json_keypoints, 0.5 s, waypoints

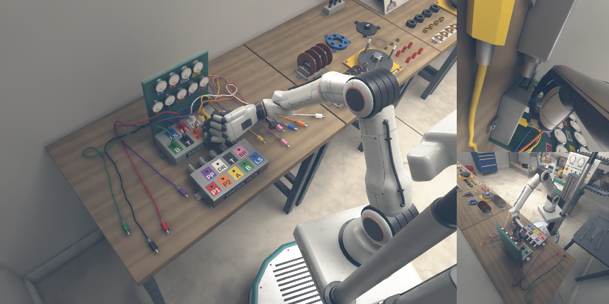R 620 364 64, 64 70 -30, -74 67 -2, 2, tips 20 50 155, 25 82 159, 9 64 88, -14 62 79, -31 59 72. Base. Camera -175 574 1059, 54 -21 -82, -30 -95 5
{"arm": {"points": [542.6, 280.2, 100.1, 628.1, 357.1, 64.0, 611.9, 371.7, 63.5], "thumb": [20.2, 50.0, 154.5], "index": [25.3, 81.8, 158.8], "middle": [9.1, 64.5, 88.4], "ring": [-14.1, 61.6, 79.2], "little": [-31.3, 59.2, 71.9]}, "base": [0.0, 0.0, 0.000]}

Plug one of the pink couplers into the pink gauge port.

{"arm": {"points": [503.8, 239.8, 140.4, 589.8, 299.8, 78.8, 561.8, 327.9, 79.7], "thumb": [23.4, 37.2, 155.1], "index": [24.2, 95.1, 156.7], "middle": [9.1, 63.0, 97.3], "ring": [-14.0, 58.6, 86.9], "little": [-30.6, 56.8, 78.6]}, "base": [-0.1, 0.0, 0.000]}
